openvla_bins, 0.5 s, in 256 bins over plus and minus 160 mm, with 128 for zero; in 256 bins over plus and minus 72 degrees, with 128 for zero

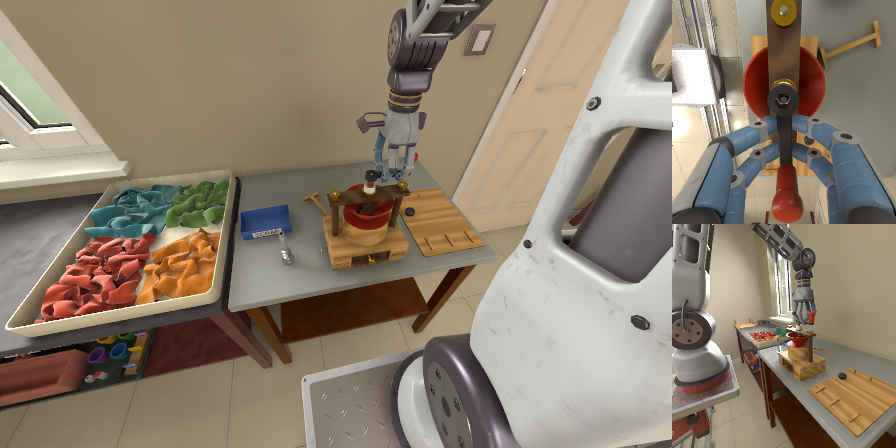R 129 -122 549, 0 68 73, -23 -71 67, 10, tips 18 -12 146, 18 14 146, -18 15 145, -18 -11 146. Camera 583, 0 -68 -73

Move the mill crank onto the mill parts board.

134 110 110 128 128 128 0 128 128 128 128 128 128 128 128 128 128 128 128
